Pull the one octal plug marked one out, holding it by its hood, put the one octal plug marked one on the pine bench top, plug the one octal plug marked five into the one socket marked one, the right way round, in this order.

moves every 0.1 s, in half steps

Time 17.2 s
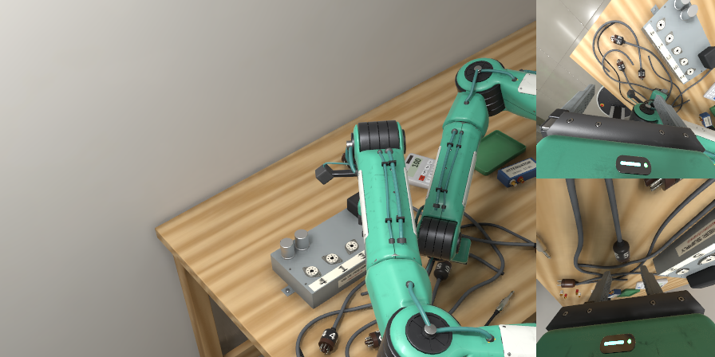C541 R560801519522580555408499538054e587730569 L521746482501600500531500595110e525702390

R489514470e470482465
hold
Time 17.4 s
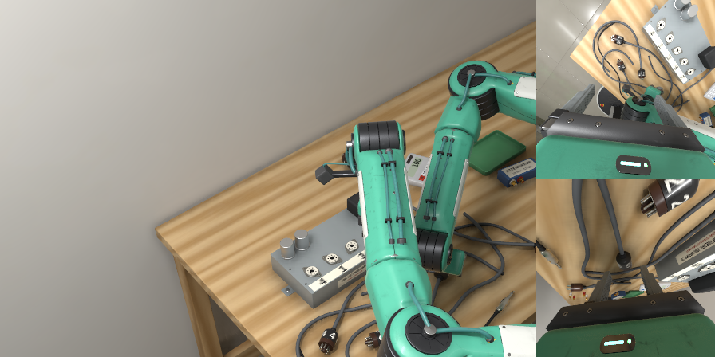C541 R558803515525580554409500542054e583727564 L521746481501600500531500595110e525702390

R502498499498500501500
hold
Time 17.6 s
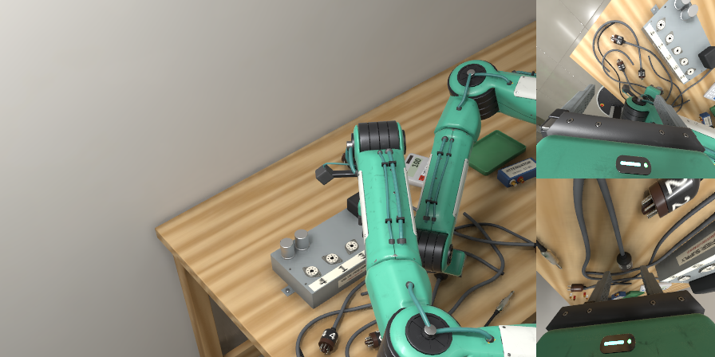C541 R559803515525580554409500542054e583727564 L522746482501600500531500595110e525702390

hold
hold
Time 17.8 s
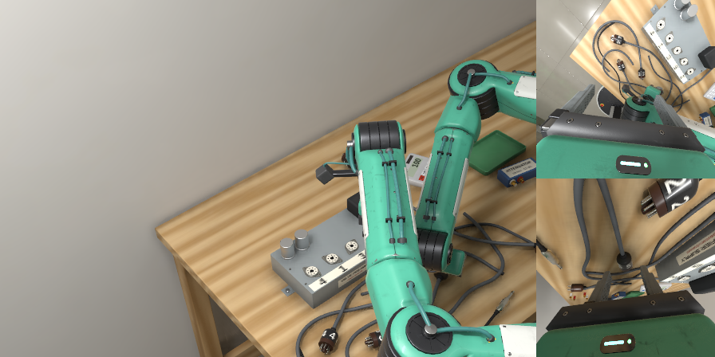C541 R558803515525581554409500542054e583727564 L522746482501600500531500595110e525702390

R501500502
hold
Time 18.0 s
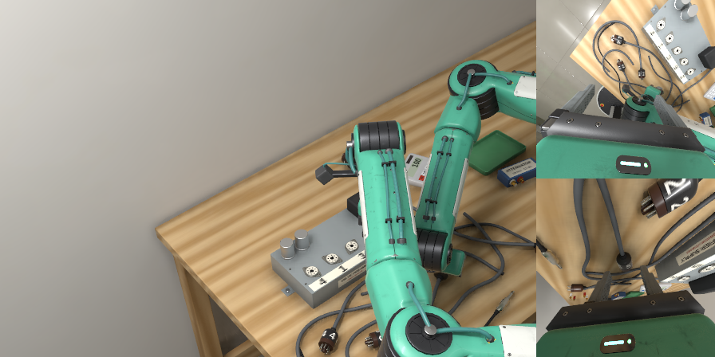C541 R558803515525581554409500542054e583727564 L522746482501600500531500595110e525702390

hold
hold
